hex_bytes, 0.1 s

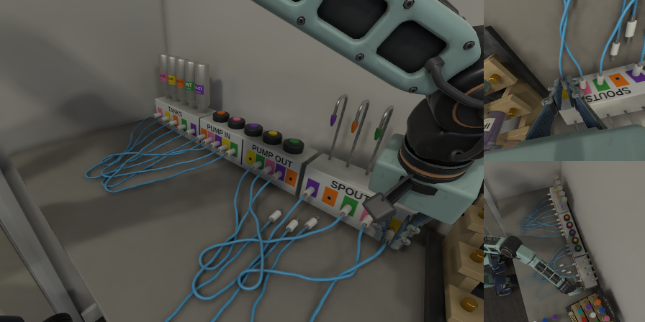R 262 299 284, 24 93 27, -74 0 67, 12. Base. Camera 1227, 3 52 85, 100 -6 0

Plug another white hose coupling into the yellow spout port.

7E67FC80A800800800FFF800800800
